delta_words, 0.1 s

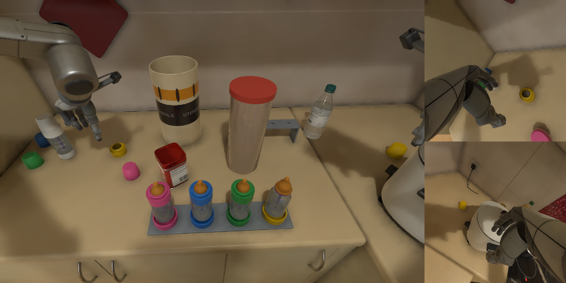R 431 263 301, 0 100 0, 100 0 10, 49, tips 13 18 134, 26 84 135, 7 84 135, -11 44 71. L -357 379 468, 0 100 -1, 83 -1 -56, 71, tips 12 -8 134, 26 -95 136, 7 -95 135, -11 -43 71. Base. Head 10 42. Camera 546, 0 67 74, 100 0 0

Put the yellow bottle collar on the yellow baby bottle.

R right 0 tipaway 0 close 1t500500500i500500500r500500500 L right 5 down 38 away 36 tipaway 1 cw 3 open 1t499500500i500500500m500500500r500500500 B500500500
